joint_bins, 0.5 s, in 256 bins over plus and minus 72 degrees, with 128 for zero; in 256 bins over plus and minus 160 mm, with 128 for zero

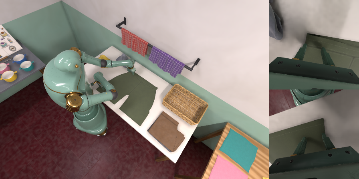R joints 75 -11 -109 100 95 -98 113, 236 107 23, 0 -1 -100, -56 83 -1, 52. L joints 50 10 -21 63 52 -116 86, 605 250 27, 13 11 -99, 56 -83 -2, 50. Torso joints 319. Base. Camera 346 -706 1288, 16 49 -86, 97 -23 6

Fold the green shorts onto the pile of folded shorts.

127 128 127 128 126 129 128 115 128 128 127 126 127 132 126 115 128 128 128 128
